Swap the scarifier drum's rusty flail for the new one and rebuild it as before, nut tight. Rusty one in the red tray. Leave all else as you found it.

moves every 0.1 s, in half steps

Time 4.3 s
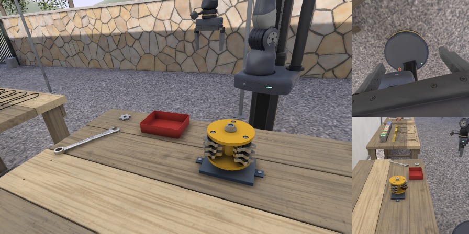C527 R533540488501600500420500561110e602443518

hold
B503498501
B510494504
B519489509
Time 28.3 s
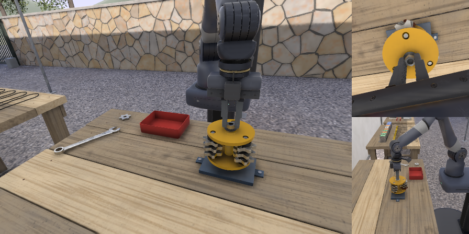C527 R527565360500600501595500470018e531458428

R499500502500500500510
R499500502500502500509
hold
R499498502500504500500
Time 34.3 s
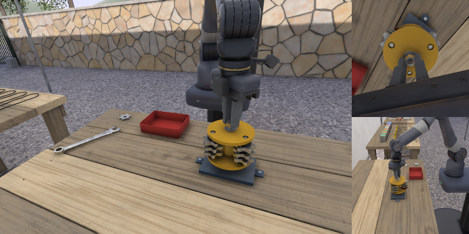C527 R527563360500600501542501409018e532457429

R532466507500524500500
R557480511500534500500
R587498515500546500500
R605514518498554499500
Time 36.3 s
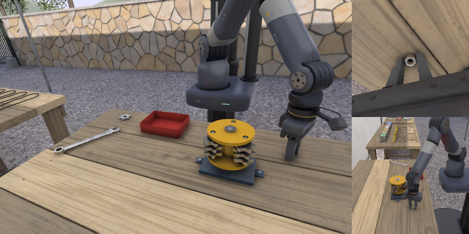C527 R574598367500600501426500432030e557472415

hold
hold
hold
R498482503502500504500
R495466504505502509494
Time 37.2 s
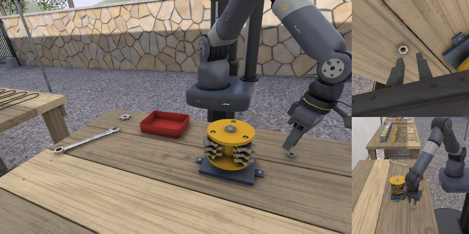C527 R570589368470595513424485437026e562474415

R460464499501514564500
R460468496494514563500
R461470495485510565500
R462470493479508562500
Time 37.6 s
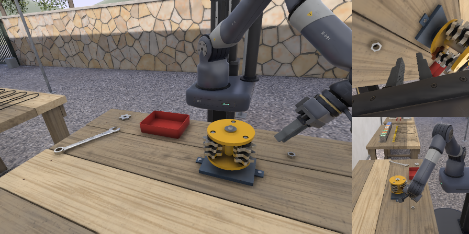C527 R561582366432572515434448445026e571482412

R463470492472506559500
R465472493469502557500
R468472493465500554500
R471472492461498551500
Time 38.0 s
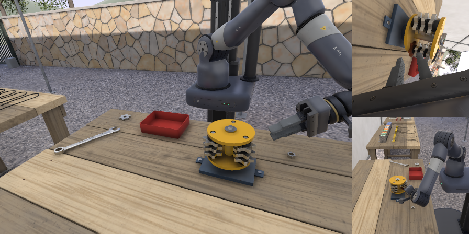C527 R554575364408539503463415464026e577490410

R471472492458494548500
R474474495456492544500
R481478495462492536500
R485484496470492525500
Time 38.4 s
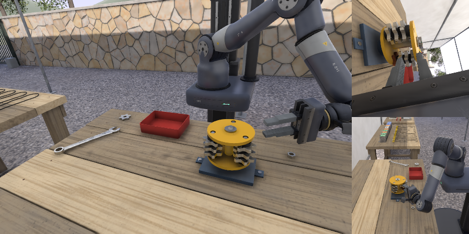C527 R549570362401507491494400492026e580497408

R491490498485496513500
hold
R499500502500500500500
hold
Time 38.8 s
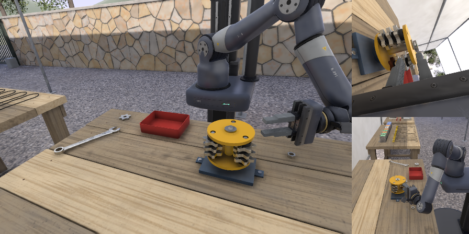C527 R548569362401500489500400499026e580498408

R496498502
R479498501
R458498498
R448498495
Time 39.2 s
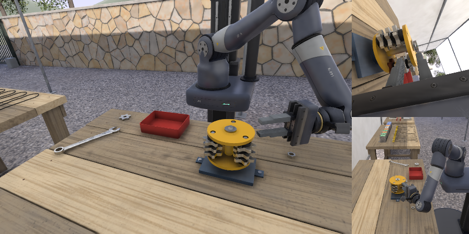C527 R544569361401500489500400499026e578497407

R451498495
R461498498
R476498499
hold
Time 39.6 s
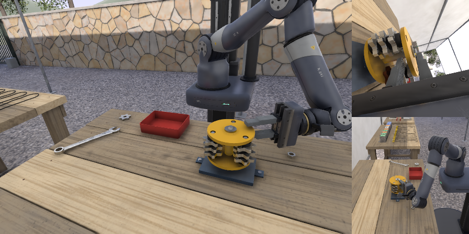C527 R535569360401500489500400499026e573496405

R496498502
R498498503499500502474
hold
R500500503
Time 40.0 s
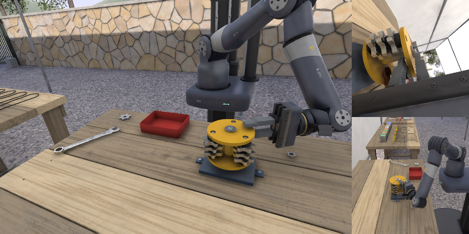C527 R535569360401500489500400499015e573496405

hold
hold
hold
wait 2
R499480502
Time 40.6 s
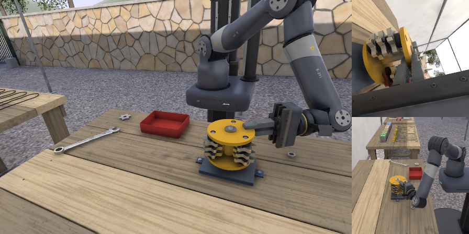C527 R535569360401500489501400499008e573496405

R500460503
R504440505499496502500
R510436510499490502500
R529446528499482502500
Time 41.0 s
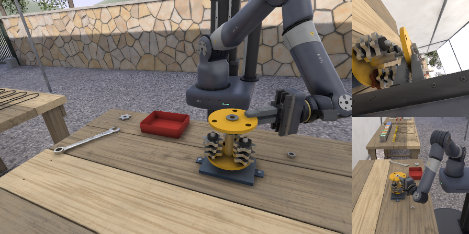C527 R536559361401501485499400499008e572487410

R552466548499476502500
R575490566499472504500
R585508576499468504500
R592516584499466502500
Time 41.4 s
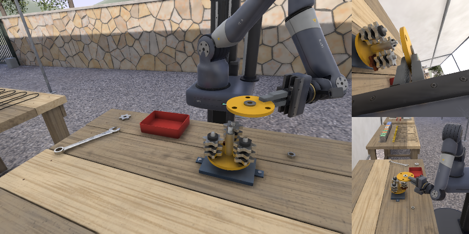C527 R551556374406501465499400499008e582479422

R593520585499466502500
R588526579499468502500
R582536574498468503500
R571548562498470503500
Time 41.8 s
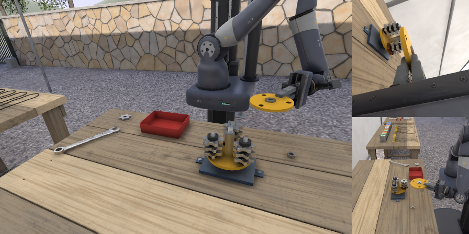C527 R570562391418501443499400499008e597481438

R564560555499470502500
R553572546499472502500
R543582536499472502500
R530590523499472502500
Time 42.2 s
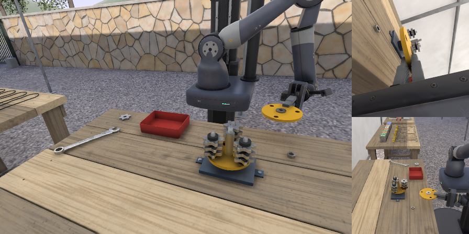C527 R582578401433501426499400499008e611493448

R520592513499474502500
R509578505499482502500
R503556502497488500500
R500534500
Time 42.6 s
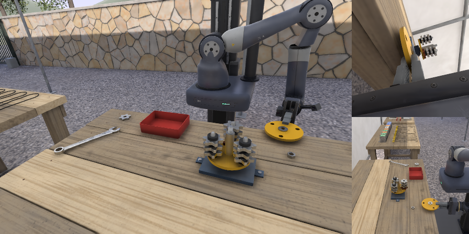C527 R585595402444502417499400498008e618509451

R497516500
R497504500
R497502500499500502518
hold
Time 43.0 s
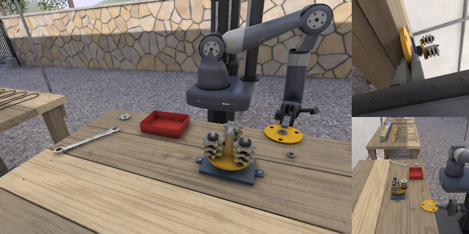C527 R585597402445500416501400500010e619513451

hold
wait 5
R498500499
hold
hold
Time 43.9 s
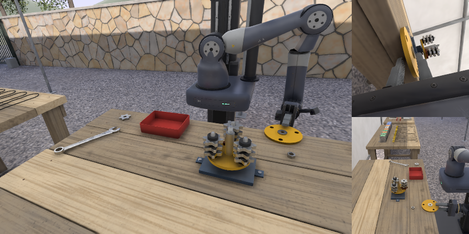C527 R585597402445500417500400500026e619513450

hold
R509498515
R520498533501502498500
R530498549501506498500
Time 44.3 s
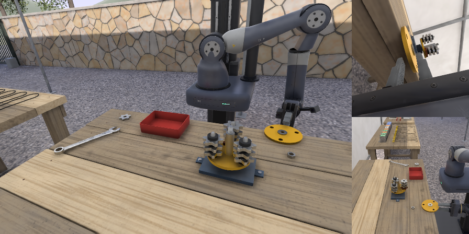C527 R588597407444501417500400499026e620512454

R531494555504512498536
R524478551511526496500
R512458540516540492500
R492446519519546489500
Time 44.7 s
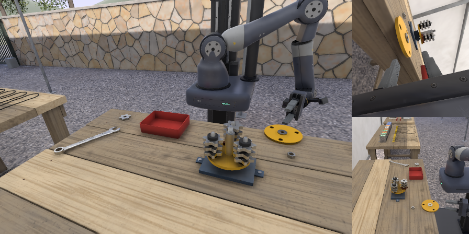C527 R593591417428510432495401491052e620505461

R473444499521546486500
R452450480522548482500
R438454469523552477500
R431460462522552474500
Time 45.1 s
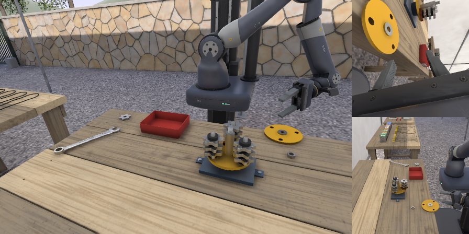C527 R583581412411531466475405480062e607487448

R428464459522552469500
R428468459518548464500
R428468456516548459500
R428470452512544459500
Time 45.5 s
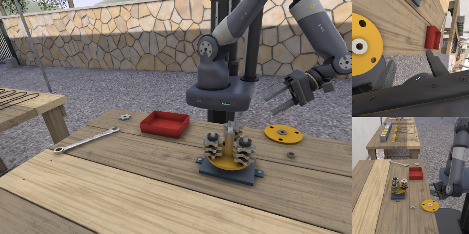C527 R567574403418558504443420483062e584471434

R430472450507540455500
R429470448501538453500
R427468444496538449500
R429470442489536449500
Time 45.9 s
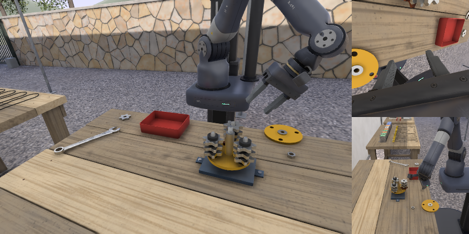C527 R553568391449583524415447503062e560461431

R428468439482532451500
R428466436476530453500
R426466432472528455500
R434474438471524462500
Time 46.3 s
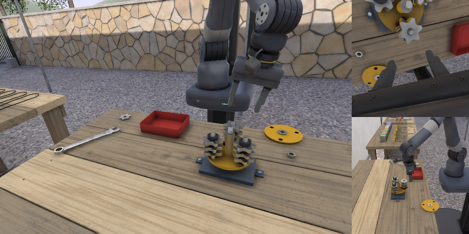C527 R537561376486598515406482530062e541454435

R445486447471520472500
R464504465476514482500
R482518484484508488500
R495514496
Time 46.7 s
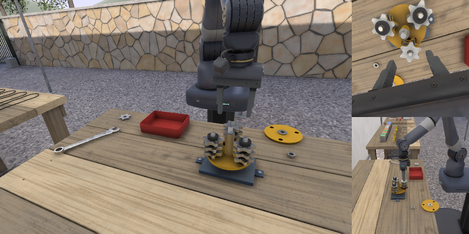C527 R531563370500600501408500540062e533453437

R498504499
hold
hold
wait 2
R499500504
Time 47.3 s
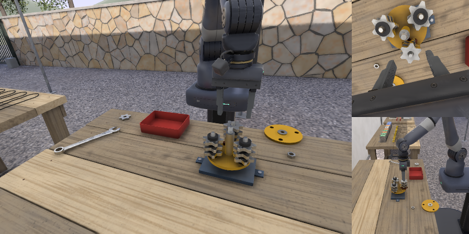C527 R531563369500600501408499540062e533453436

R501500506
hold
hold
hold
R499516502498516499500
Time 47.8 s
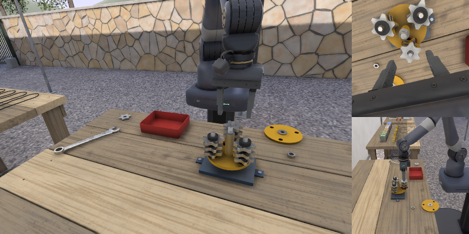C527 R531563370500600501408499540062e533453437

R497536500498528499500
R497554500500520500500
R499562502499508502500
R499556502
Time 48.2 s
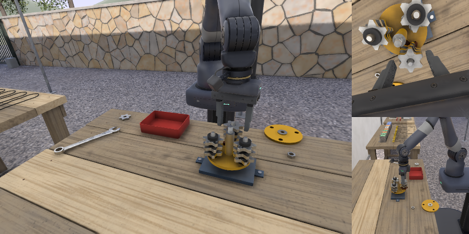C527 R531574370500600501415500552062e533457431

R499546502
R499530502
R500516503
hold
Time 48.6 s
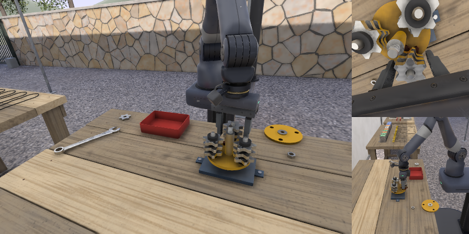C527 R531581370500600500415500552062e533459426

R499500502
R499498502500500500478
hold
hold
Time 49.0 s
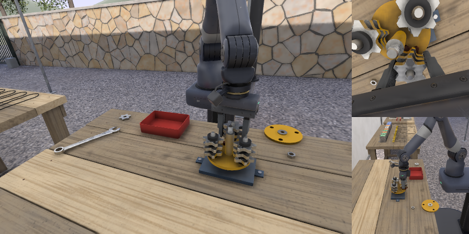C527 R531581370500600501415499552052e533459426

hold
hold
hold
R499480502
R499460502
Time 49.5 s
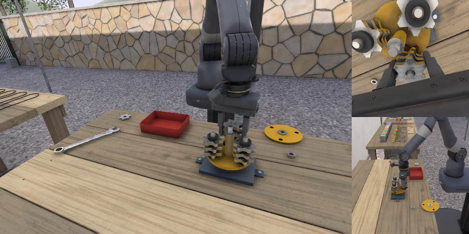C527 R531579370500600500415499552051e533459427

R499440502
R499428502
R501428506
R506438515
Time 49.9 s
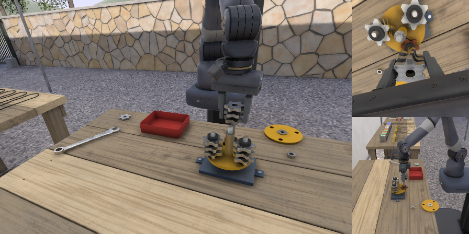C527 R531565370500600500415500552051e533454435

R514460534
R523484556
R531504575
R537518582
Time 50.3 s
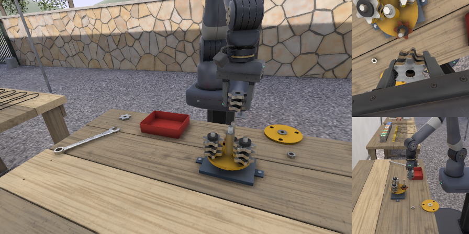C527 R537563383499600500415499552051e535449445

R535538578
R528558568
R520578549
R514592534
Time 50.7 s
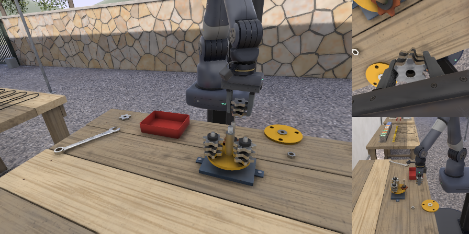C527 R543578396499600500415499552051e538449446

R508596522
R504584511
R501566506
R499546504
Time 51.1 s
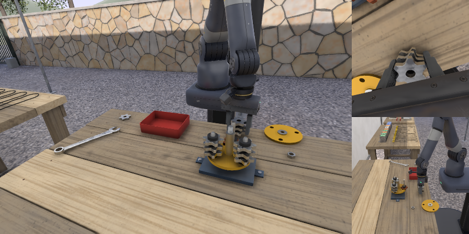C527 R544595398499600501415499552051e540457430

R499526504
R499512502
R499504502
R499500502500500500511
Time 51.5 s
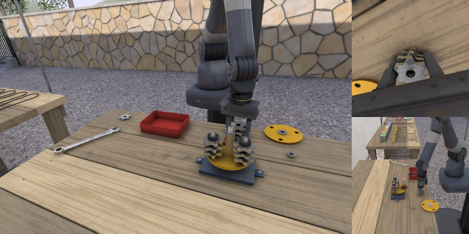C527 R544598398500600500415499552052e541460426

R499500502
hold
hold
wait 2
R499482502
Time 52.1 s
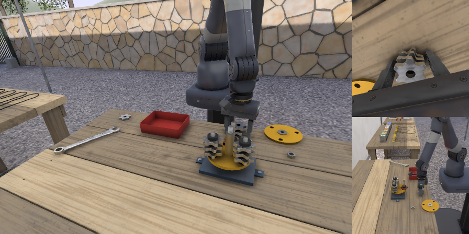C527 R544598398499600501415499552062e541460426

R499462502
R499444502
R498432499
R495418491
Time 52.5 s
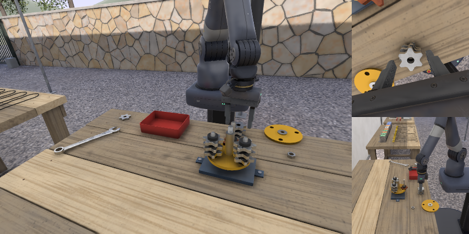C527 R543585398499600500415499552062e539454436

R487412477
R476416453
R467422431
R461432417
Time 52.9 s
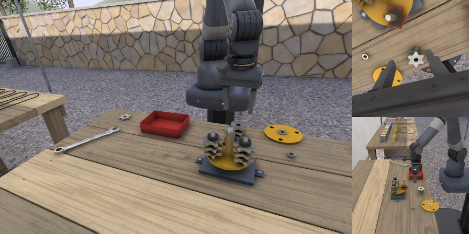C527 R538567386500600500415500552062e536449446

R461444417
R466464430
R473480444
R483500464
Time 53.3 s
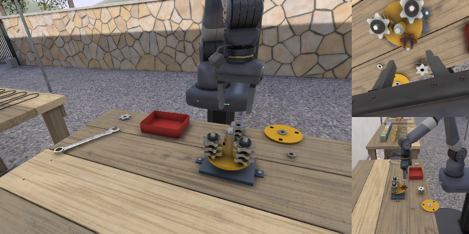C527 R532561371500600501415499552062e534452440

R491514483
R495514496
hold
hold
hold
